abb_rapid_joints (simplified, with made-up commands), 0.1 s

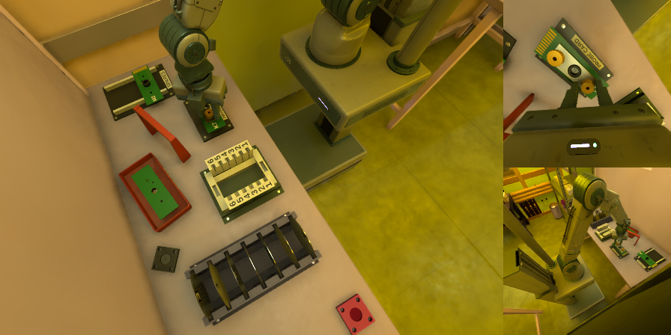R joints -3 24 3 119 -3 37 -44, 488 38 910, 0 -1 -100, -78 63 -1, 33. Torso joints 507. Base. Camera 546 428 1440, -15 -35 -93, -88 47 -4
MoveAbsJ [-2.8,23.9,2.9,119.2,-2.5,36.9,-43.6], v10, fine, tool0;
g_MoveTo 32.7;
Set_torso [507.2];
Set_base [0.0,0.0,0.0];

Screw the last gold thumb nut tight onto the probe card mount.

MoveAbsJ [3.2,24.0,10.0,119.4,-7.6,36.9,-67.6], v300, fine, tool0;
